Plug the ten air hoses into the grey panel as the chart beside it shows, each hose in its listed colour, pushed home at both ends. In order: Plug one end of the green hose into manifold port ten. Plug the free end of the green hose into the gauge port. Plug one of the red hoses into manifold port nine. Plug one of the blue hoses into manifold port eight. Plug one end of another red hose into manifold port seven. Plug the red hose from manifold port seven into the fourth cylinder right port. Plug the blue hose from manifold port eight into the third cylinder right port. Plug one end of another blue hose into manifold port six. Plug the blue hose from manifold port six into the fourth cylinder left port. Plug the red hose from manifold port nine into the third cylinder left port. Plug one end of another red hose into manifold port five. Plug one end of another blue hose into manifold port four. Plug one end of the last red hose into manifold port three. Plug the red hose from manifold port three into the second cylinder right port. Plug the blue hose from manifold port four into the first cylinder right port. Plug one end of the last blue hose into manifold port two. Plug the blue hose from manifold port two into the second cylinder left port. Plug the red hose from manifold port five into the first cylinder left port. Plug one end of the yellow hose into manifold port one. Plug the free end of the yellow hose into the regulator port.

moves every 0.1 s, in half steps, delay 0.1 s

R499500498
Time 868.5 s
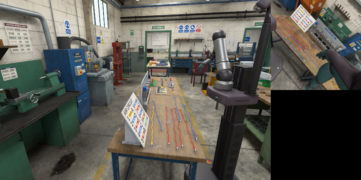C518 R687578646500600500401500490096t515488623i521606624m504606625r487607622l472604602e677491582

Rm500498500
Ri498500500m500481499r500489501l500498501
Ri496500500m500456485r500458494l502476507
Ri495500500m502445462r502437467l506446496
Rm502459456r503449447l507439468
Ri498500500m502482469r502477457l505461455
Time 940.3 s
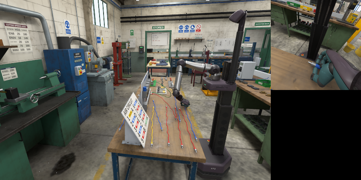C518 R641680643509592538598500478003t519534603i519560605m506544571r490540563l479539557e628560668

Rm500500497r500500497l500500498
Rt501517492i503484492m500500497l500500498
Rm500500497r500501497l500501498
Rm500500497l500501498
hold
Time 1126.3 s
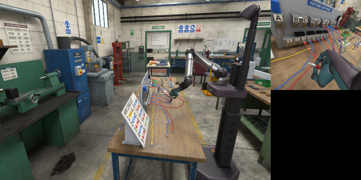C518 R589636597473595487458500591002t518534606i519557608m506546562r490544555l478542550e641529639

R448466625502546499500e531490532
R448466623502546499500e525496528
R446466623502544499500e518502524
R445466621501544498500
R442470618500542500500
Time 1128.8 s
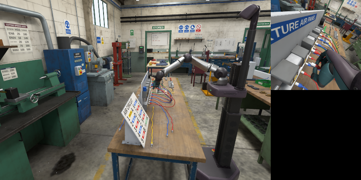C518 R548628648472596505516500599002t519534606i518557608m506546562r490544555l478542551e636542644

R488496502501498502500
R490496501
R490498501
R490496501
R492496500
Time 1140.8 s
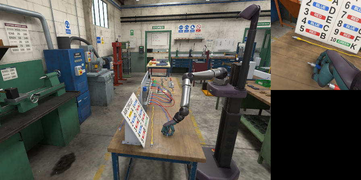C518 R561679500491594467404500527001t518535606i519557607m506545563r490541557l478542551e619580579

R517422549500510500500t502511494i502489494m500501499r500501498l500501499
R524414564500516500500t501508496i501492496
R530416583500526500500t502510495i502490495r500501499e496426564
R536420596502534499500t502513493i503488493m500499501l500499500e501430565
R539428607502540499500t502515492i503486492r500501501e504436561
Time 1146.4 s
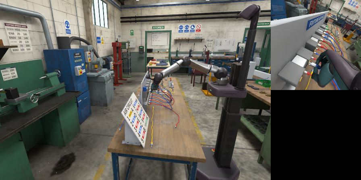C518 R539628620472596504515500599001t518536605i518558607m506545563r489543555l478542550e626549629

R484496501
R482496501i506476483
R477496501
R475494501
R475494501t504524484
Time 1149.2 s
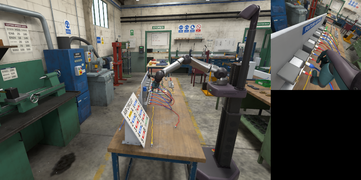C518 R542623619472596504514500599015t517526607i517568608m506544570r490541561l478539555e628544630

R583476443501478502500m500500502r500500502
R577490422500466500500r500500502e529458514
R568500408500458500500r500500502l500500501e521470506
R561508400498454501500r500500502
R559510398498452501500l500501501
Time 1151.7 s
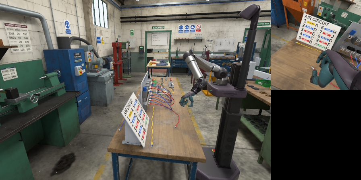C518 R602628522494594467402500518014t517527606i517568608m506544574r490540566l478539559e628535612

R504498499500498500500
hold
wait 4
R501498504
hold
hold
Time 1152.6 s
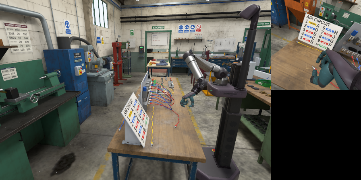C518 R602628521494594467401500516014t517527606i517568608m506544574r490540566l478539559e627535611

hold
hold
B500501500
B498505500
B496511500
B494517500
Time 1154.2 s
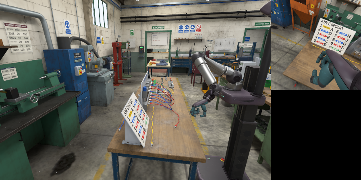C518 R609628476494594466401500516014t517527606i517568608m506544574r490540566l478539559e633535570

B479567501
B478569501
B477571501
B477572501
B477572501
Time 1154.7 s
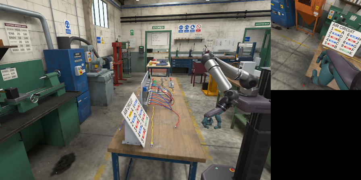C518 R615628439495594467401500516014t517527606i517568608m506544574r490540566l478539559e638535534

B477572502
B477572502
B478571501
B478569501
B479567501
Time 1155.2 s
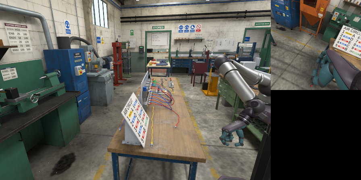C518 R621628400495594467401500515014t517527606i517568608m506544574r490540566l478539559e644535495

B479565501
B481562501
B481559501
B483555501
B484550501
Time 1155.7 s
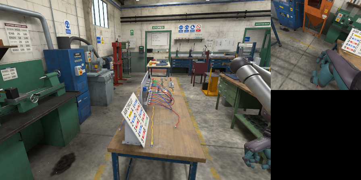C518 R626628367495594467401500515014t517527606i517568608m506544574r490540566l478539559e650535461

B486545501
B487541501
B489536500
B490530500
B492524500
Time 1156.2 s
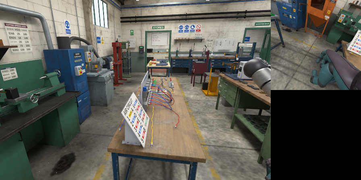C518 R630628344495594467401500515014t517527606i517568608m506544574r490540566l478539559e654535437

B494519501
B496513501
B498507500
B499503498
B500504495
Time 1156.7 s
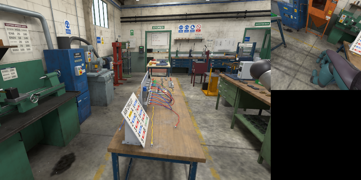C518 R632628336495594467401500514014t517527606i517568608m506544574r490540566l478539559e655535428

B500509491
B500515485
B500520480
B501525475
B501530471
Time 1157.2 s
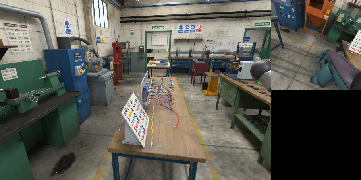C518 R627628335493594467402500519014t517527606i517568608m506544574r490540566l478539559e655535426

B501534466
B501538462
B502542457
B502546453
B503550449
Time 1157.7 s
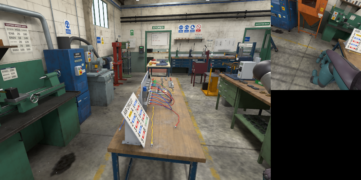C518 R615628334490594468405500530014t517527606i517568608m506544574r490540566l478539559e653535420

B503554446
B503557442
B503560439
B504563437
B504566435
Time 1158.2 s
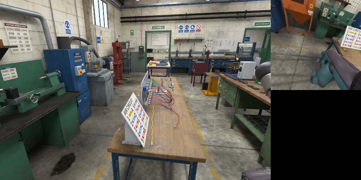C518 R593628334483594471414500551014t517527606i517568608m506544574r490540566l478539559e649535411

B504567432
B504569430
B505571428
B505572427
B505572426
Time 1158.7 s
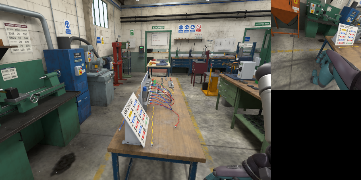C518 R571628340477594475427500568014t517527606i517568608m506544574r490540566l478539559e642535401

B505573426
B505574426
B505573426
B505572427
B505571428
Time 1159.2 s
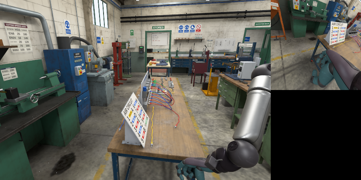C518 R544628354471594483450500587014t517527606i517568608m506544574r490540566l478539559e632535393

B504571429
B504569430
B504567432
B504565434
B504562437
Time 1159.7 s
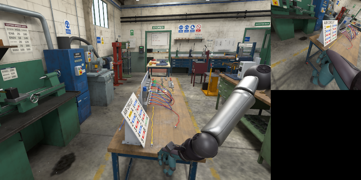C518 R526628372467594491473500596014t517527606i517568608m506544574r490540566l478539559e620535388

B504559440
B503556443
B502553446
B502550450
B502546454
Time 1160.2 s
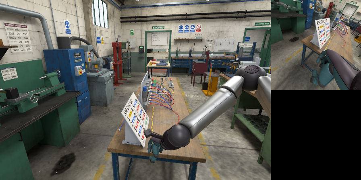C518 R515628390466594498494500600014t517527606i517568608m506544574r490540566l478539559e610535386

B502542458
B501537462
B501533467
B501528471
B501524476
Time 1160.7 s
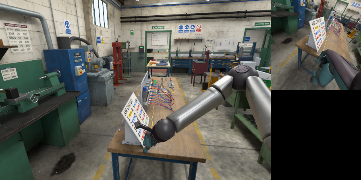C518 R510628402466594502507500600014t517527606i517568608m506544574r490540566l478539559e603535386

B500519481
B500514486
B500509491
hold
B500503499
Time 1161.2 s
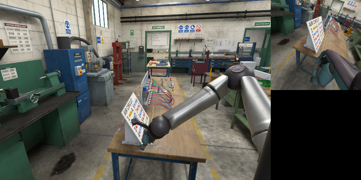C518 R508628408466594504513500599014t517527606i517568608m506544574r490540566l478539559e600535386

B500507500
B500514500
B500521500
B500527500
B500533500
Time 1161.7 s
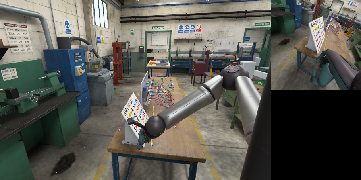C518 R502628409466594505513500599014t517527606i517568608m506544574r490540566l478539559e595535387

B500539500
B500544499
B500548499
B500553500
B500557500
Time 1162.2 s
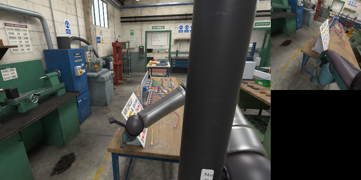C518 R481628412466594505513500599014t517527606i517568608m506544574r490540566l478539559e575535390

B500561500
B500564499
B500567499
B500568499
B500570500
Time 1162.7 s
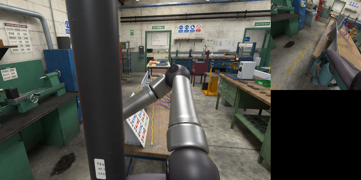C518 R452628416466594505513500599014t517527606i517568608m506544574r490540566l478539559e543535394

B500571500
B500572500
B500572499
B500571499
B500570500
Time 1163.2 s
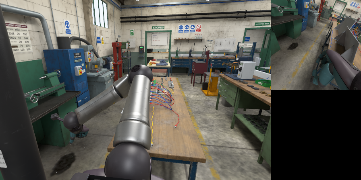C518 R412628422466594505514500599014t517527606i517568608m506544574r490540566l478539559e507535399

B500568500
B500565500
B500562499
B500559499
B500555499
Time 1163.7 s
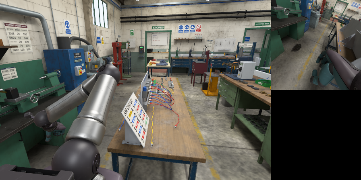C518 R382628426466594505514500599014t517527606i517568608m506544574r490540566l478539559e473535403

B500551500
B500546500
B500541500
B500535500
B500530500
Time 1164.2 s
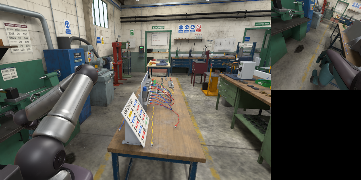C518 R355628430466594505514500599014t517527606i517568608m506544574r490540566l478539559e448535407

B500524500
B500518500
B500511500
R503498497 B500505499
B500503497
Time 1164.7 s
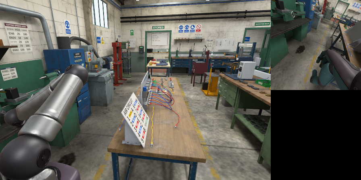C518 R345628431467594505514500599014t517527606i517568608m506544574r490540566l478539559e437535408

B500506493
B500512488
B500517482
B501522476
B501527471
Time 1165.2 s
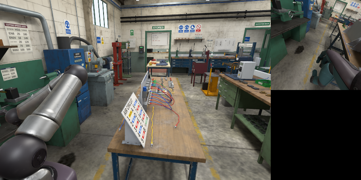C518 R345628435467594506518500598014t517527606i517568608m506544574r490540566l478539559e435535408

B501532466
B501537461
B502541455
B502545451
B502549447
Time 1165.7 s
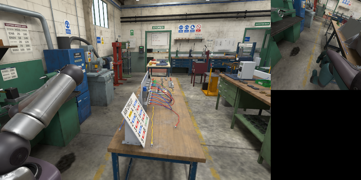C518 R344628448468594511531500595014t517527606i517568608m506544574r490540566l478539559e430535410

B503553443
B503556439
B504560435
B504563432
B504565429
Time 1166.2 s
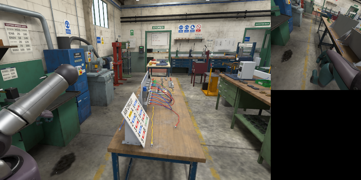C518 R346628469471594517551500586014t517527606i517568608m506544574r490540566l478539559e423535413

B504567427
B505569425
B505571424
B505572422
B505572421
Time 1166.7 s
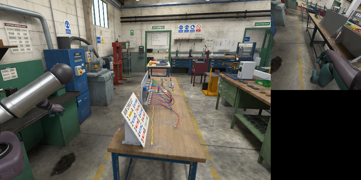C518 R355628494476594524572500570014t517527606i517568608m506544574r490540566l478539559e414535419

B506573420
B506573421
B505573421
B505572422
B505571423
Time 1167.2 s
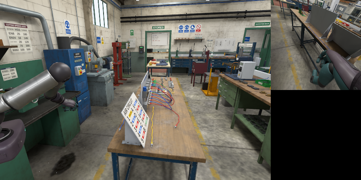C518 R372628517484594530588500547014t517527606i517568608m506544574r490540566l478539559e408535428

B505569425
B505567426
B504565428
B504563431
B503560435
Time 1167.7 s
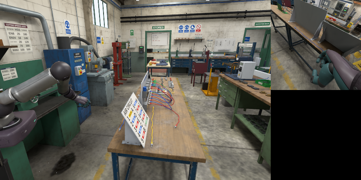C518 R393628532493594533598500522014t517527606i517568608m506544574r490540566l478539559e404535438

B503557439
B503554442
B503550446
B502546450
B502542455
